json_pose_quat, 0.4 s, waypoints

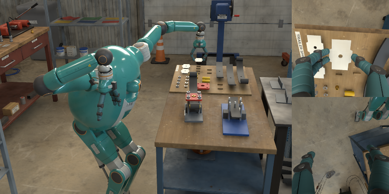R 269 -459 232, 0 0 -100, 0 100 0, 126, tips 0 -75 146, 12 74 147, -12 74 147. L 295 756 83, -3 1 -100, 96 27 -2, 53, tips 0 36 145, 12 -35 147, -12 -35 147. Base. Camera 996 -1586 886, -40 82 -41, 91 42 -4
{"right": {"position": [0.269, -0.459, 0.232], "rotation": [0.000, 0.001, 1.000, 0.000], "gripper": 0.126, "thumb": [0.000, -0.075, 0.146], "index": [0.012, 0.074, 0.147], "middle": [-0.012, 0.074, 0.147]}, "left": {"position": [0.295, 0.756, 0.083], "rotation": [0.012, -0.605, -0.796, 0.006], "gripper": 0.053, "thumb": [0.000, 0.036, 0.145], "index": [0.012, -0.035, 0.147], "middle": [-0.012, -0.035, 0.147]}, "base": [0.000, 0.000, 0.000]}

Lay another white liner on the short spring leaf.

{"left": {"gripper": 0.038, "thumb": [0.000, 0.024, 0.143], "index": [0.012, -0.025, 0.146], "middle": [-0.012, -0.025, 0.145]}, "base": [0.000, 0.000, -0.011]}
